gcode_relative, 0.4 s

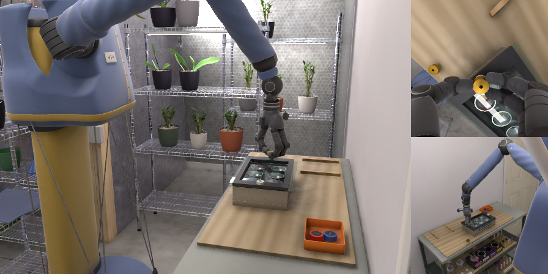R 801 -93 104, 0 0 -100, 67 -74 0, 19, tips 0 -21 157, 15 20 158, -15 21 159. Base. Camera 870 -1510 551, -21 94 -26, 98 22 -1

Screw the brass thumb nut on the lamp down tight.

G91 G1 X0.9 Y-0.5 Z-0.5 A0.1 B-0.4 C-43.0 S3.9
M100 (thumb) 0.0 0.7 -1.4
M100 (index) 0.0 -1.2 0.0
M100 (middle) 0.0 -1.0 -0.6
